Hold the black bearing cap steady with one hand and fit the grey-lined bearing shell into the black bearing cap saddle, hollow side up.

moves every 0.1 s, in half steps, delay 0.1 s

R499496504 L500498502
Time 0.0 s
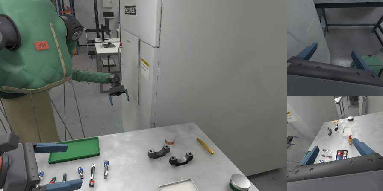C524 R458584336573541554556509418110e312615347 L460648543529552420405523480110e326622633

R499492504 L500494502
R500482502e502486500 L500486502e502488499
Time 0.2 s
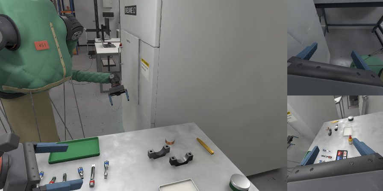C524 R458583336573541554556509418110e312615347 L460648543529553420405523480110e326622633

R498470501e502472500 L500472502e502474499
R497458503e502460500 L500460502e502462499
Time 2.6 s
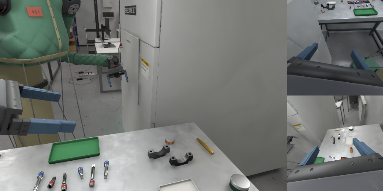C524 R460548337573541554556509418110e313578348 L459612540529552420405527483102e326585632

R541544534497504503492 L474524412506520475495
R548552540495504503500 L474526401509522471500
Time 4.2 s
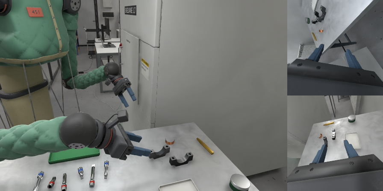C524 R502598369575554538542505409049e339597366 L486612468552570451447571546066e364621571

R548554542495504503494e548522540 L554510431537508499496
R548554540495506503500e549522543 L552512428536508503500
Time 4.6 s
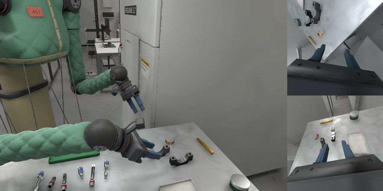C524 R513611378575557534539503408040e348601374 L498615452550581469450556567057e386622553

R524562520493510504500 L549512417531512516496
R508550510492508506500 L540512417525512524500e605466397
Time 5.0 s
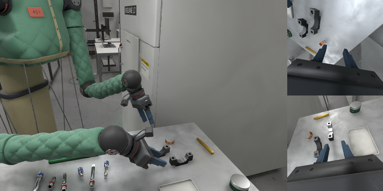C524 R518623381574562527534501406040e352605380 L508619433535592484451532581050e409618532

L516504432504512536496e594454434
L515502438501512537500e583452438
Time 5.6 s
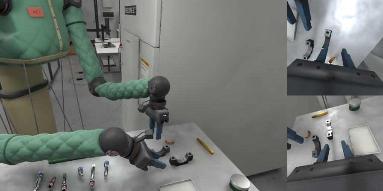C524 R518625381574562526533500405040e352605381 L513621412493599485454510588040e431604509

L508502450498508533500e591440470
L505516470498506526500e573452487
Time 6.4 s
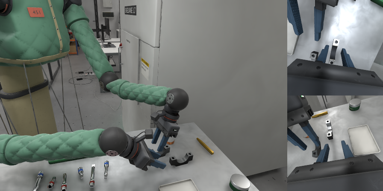C524 R518625381574562526533500405040e352605381 L514626402468594486459500591040e449593505

hold
R499496504 L501496504
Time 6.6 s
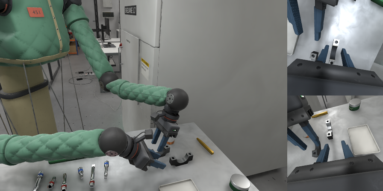C524 R518625381574562526533500405040e352605381 L514626402468594486459500591040e449593505

R499494506 L501496506
hold
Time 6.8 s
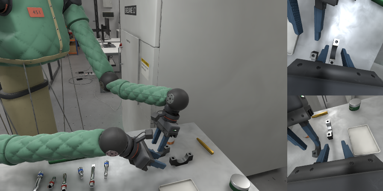C524 R518625381574562526533500405040e352605381 L515626402468594485459500591040e449593505

hold
hold
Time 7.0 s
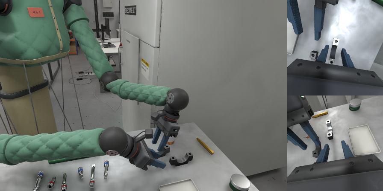C524 R518625381574562526533500405040e352606381 L515626402468594485459500591040e449593505

L503514505500500498493
R500496502 L507534506500500498490
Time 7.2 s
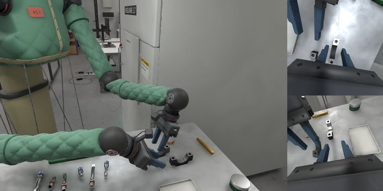C524 R518625381574562526533500405040e352606381 L515627402469594485459500591040e449593505

L503540505
L500534502
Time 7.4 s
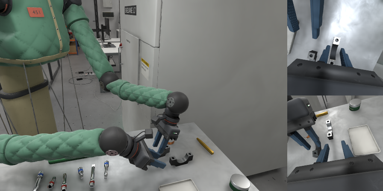C524 R518625381574562526533500405040e352606381 L516632403469594486459500591030e449593505

L499518504
L499506504
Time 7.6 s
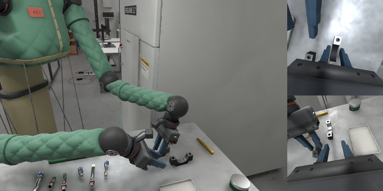C524 R518625381574562526533500405040e352605381 L516635403469594486459500591030e448593505

hold
L498496501
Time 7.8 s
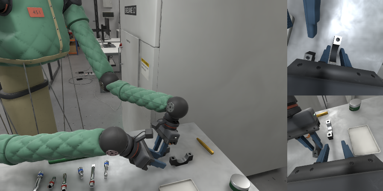C524 R518625381574562526533500405040e352605381 L516636403469594486459500591030e448594506

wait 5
L498496501
hold
hold
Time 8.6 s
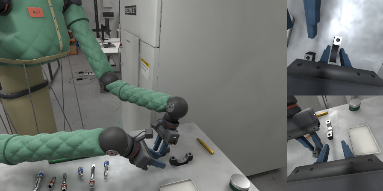C524 R518625381574562526533500405040e352605381 L515636403469594486459500591030e448594506

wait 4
L501498504
hold
hold
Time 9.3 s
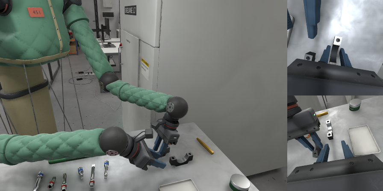C524 R518625381574562526533500405040e352605381 L516636403469594486459500591030e448594506

L500496502
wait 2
L497496503500500500497
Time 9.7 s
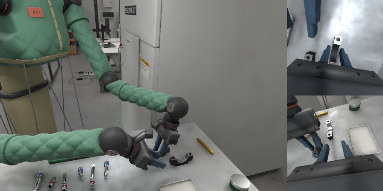C524 R518625381574562526533500405040e352605381 L516636403469594486459500591030e448593506

hold
L500496502
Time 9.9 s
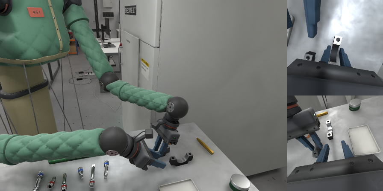C524 R518625381574562526533500405040e352605381 L516636403469594486459500591027e448594506

L500496502500500500497
hold
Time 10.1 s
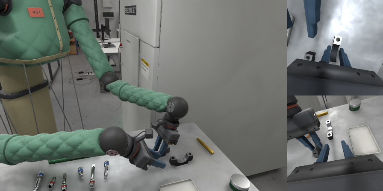C524 R518625381574562526533500405040e352605381 L516636403469594486459500591024e448593506

L500498502500500500497
hold
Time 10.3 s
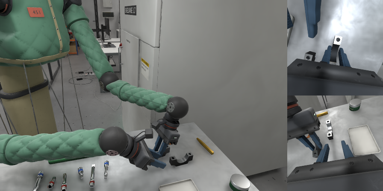C524 R518625381574562526533500405040e352605381 L516636403469594486459500591021e448593505

L499496504500500500497
hold
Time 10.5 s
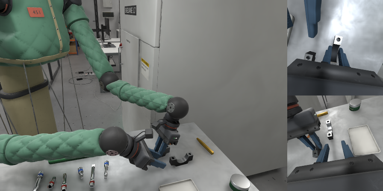C524 R518625381574562526533500405040e352605381 L516636403469594486459500591020e449593505

hold
L498496501
L498494501
L500490502
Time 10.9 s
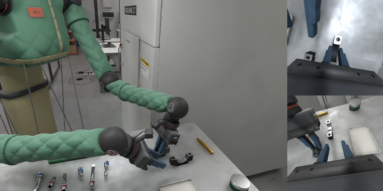C524 R518625381574562526533500405040e352605381 L516636403469594486458500591020e448593505

L500482502
L499472504
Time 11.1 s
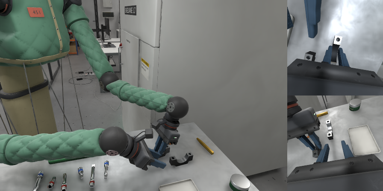C524 R518625381574562526533500405040e352605381 L516635403469594486458500591020e449593505

L497464503
L498460501
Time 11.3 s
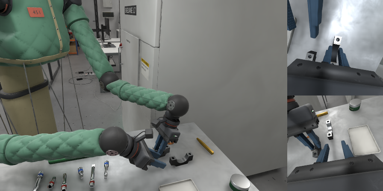C524 R518625381574562526533500405040e352605381 L516633403469594486458500591020e449593505

L500464502
L499476504
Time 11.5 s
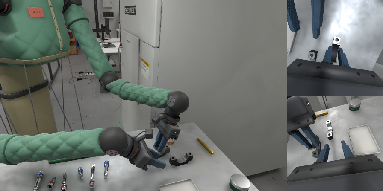C524 R518625381574562526533500405040e352605381 L516629403469594486459500591020e449593505

L499486504
hold
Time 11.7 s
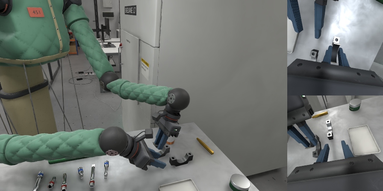C524 R518625381574562526533500405040e352605381 L516626403469594486459500591020e449593505

hold
hold
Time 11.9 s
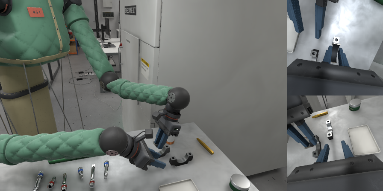C524 R518625381574562526533500405040e352605381 L516626403469594486459500591020e449592505

L515496495500502500492
R501498506500500500497 L534496486500504500500
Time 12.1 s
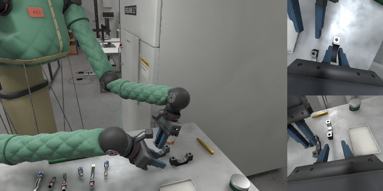C524 R518625381574562526533500405040e352605381 L516626403469594486459500591020e449592505

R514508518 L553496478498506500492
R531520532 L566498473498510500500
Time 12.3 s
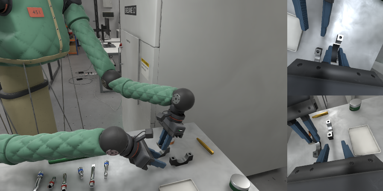C524 R518625382574562526533500405037e352606381 L521626400468594487460499592020e452589502

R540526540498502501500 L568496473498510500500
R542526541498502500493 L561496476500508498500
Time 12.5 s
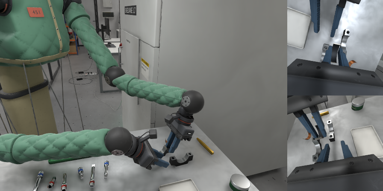C524 R522628386574562526533500405037e355606384 L529626397467594488464500593020e458582498

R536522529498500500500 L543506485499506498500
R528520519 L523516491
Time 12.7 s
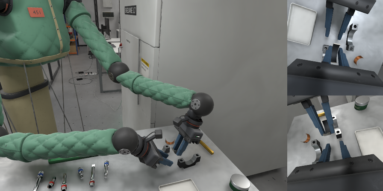C524 R527632389574562525532500405030e359607387 L536626394467594489467499594020e464574494

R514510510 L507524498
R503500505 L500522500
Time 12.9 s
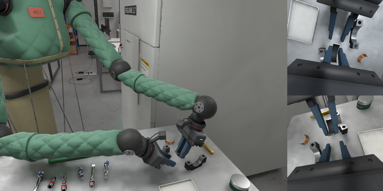C524 R530634391574563525532500405030e362607388 L538629393468594489468500595020e466571492

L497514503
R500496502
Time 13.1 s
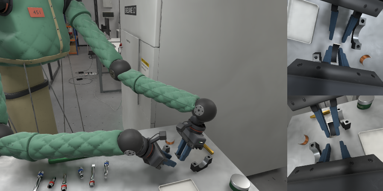C524 R530634391574563525532500405030e363607389 L537632393468594489467500595020e466570491

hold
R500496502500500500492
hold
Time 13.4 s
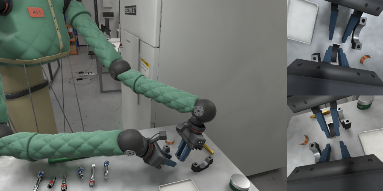C524 R530634391574563525532500405030e363607389 L538632393468594488467500595020e466570491

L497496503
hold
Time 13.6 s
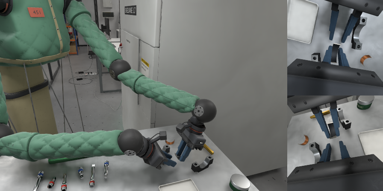C524 R530634391574563525532500405021e363607389 L538632393468594488467500595020e466570491

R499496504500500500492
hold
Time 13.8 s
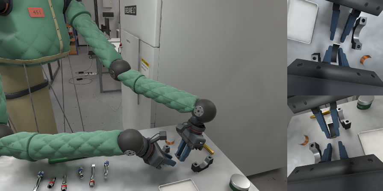C524 R530634391574563525532500405014e363607389 L537632393468594488467500595020e466570491

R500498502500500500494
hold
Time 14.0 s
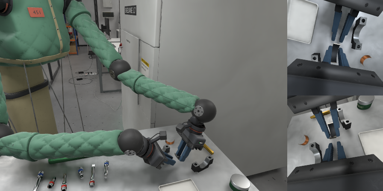C524 R530634391574563525532500405006e363607389 L537632393468594489467500595020e466570491

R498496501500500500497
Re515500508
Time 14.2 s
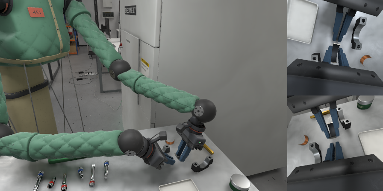C524 R530634391574563525532500405000e363607389 L537632393468594488467500595020e466570491

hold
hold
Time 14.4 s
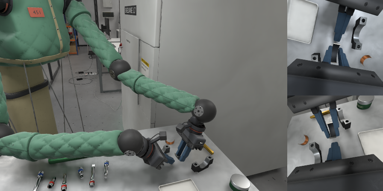C524 R530634391574563525532500405000e363607389 L537632393468594489467500595020e466570491

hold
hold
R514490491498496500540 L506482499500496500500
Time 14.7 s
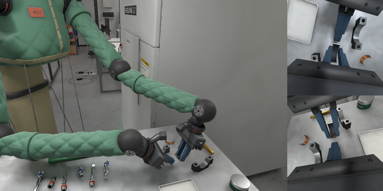C524 R530634391574563525532500405000e363608390 L537632393468594488467500595020e466570491

R529484480500490500540 L515468497500490500500
R542478471500484500540 L524456495500486500500
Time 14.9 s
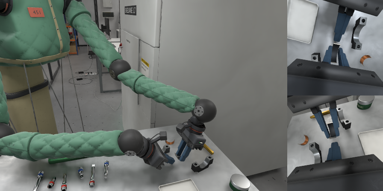C524 R531634390574563526533500406000e365607389 L538631393468594488466500594020e466570491

R549476468500482500532 L526454494500484500500
R551476469500484500500 L522456495500486500500
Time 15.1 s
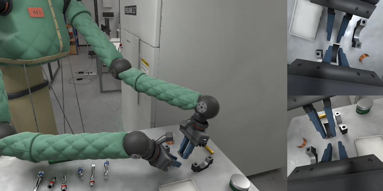C524 R536632387572563530539500408031e370603385 L541627392469594487462500592020e468568490

R545484476500486500496 L513468499500490500500
R537498490500490500500 L506478501500494500500
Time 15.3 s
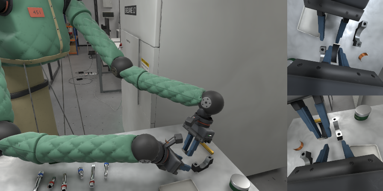C524 R542630383570562535544500410042e377599381 L544623391469594485457500590020e469566489

R529510507500496500492
R525520516
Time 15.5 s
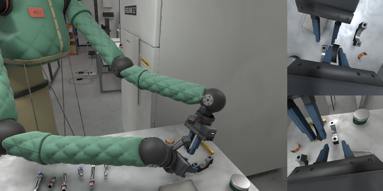C524 R546630381568562538548500412041e382596380 L545621391469594485454500589020e469565489

R519518515498500500500e541494526
R510512509
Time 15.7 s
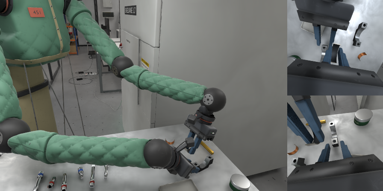C524 R549632382568562538549500413034e386596382 L544621391470594485454500589020e469565489

hold
hold
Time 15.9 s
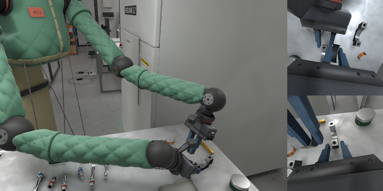C524 R551634383568562538549500413034e387596384 L545621391470594484454500589020e469565489

hold
hold
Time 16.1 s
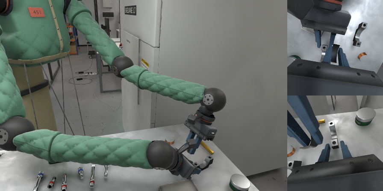C524 R551634383568563538549500413034e387596384 L545621391470594485454500589020e469565489

hold
L499496504
R498494501
hold
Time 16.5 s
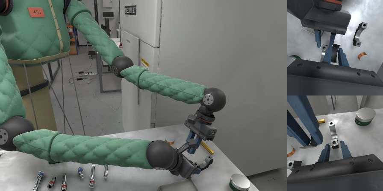C524 R551634383568563538549500413034e387596384 L545621391470594485454500589020e470565489

hold
hold
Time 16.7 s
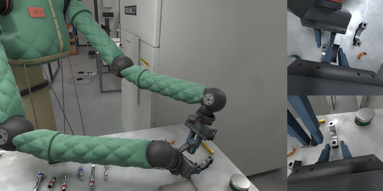C524 R551634383568563538549500413034e387596384 L545621391470594485454500589020e470565489

R499496504500500500492
hold
hold
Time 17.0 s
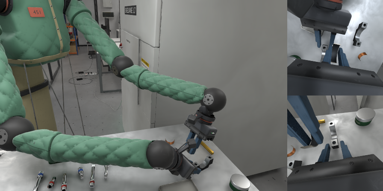C524 R551634383568563538549500413034e387596384 L545621391470594485454500589020e470565489

R498496501
R498496501500500500492
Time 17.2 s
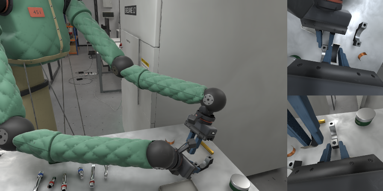C524 R551634383568563538549500413026e387596384 L545621391470594485454500589020e470565489

hold
R500496502500500500492
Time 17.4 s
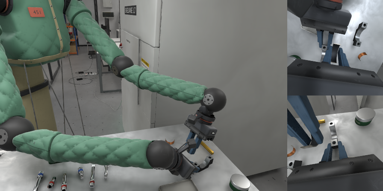C524 R551634383568563538549500413020e387596384 L545621391470594485454500589020e470565489

hold
hold
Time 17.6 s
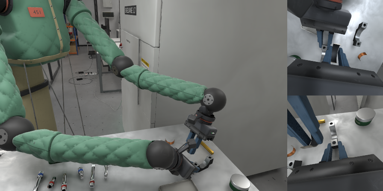C524 R551634383568563538549500413020e387596384 L545621391470594485454500589020e470565489

hold
R487496503500496500500 L500496500498494500500
R467496502500490500500 L503496495498486500500
